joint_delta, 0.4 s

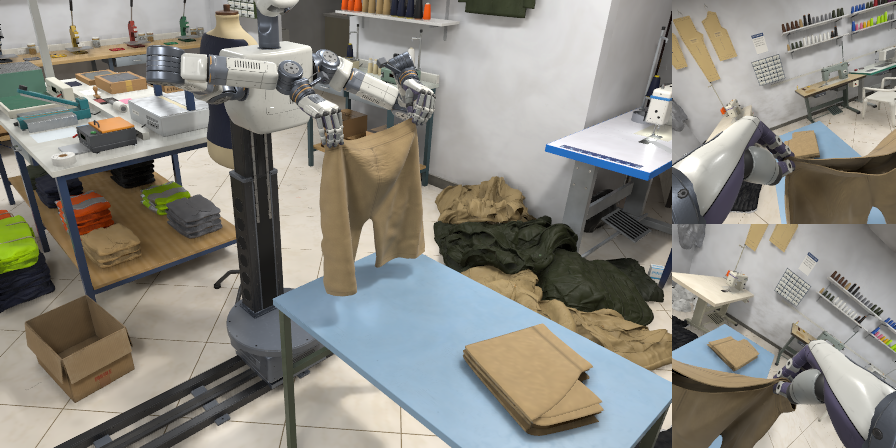R joints 123 49 -115 120 -129 60 -93, 589 -159 1259, 34 9 -93, 94 0 35, 0, tips 16 40 126, 23 53 127, 4 48 125, -13 47 122, -28 49 110. L joints 53 44 -31 120 47 -74 55, 588 153 1257, 31 -42 -85, -94 0 -34, 0, tips 16 -38 125, 22 -51 126, 6 -50 127, -13 -47 122, -28 -49 109. Torso joints 826. Base. Camera 1642 -1058 1725, -68 58 -46, 65 76 0

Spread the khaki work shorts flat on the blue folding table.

R501501500501500500500500t504540479i496476489m501491495r500501500 L500500500501500499500500t504463481i497521490m499513493r500500500l500500500 B500500500
